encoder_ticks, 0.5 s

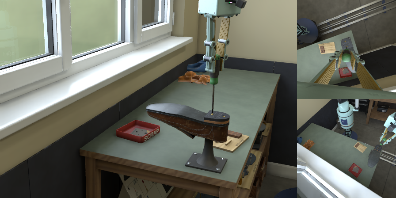R joints -45 38 88 -1 54 87, 633 587 1146, 1 -1 -100, 67 74 -1, 31. Torso joints 213. Base. Camera 691 1876 1429, 12 -94 -31, -99 -13 2
1541,2481,3049,2036,2666,3043,31,213,0,0,2048

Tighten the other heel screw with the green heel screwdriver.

1540,2481,3050,2036,2657,2520,0,213,0,0,2048
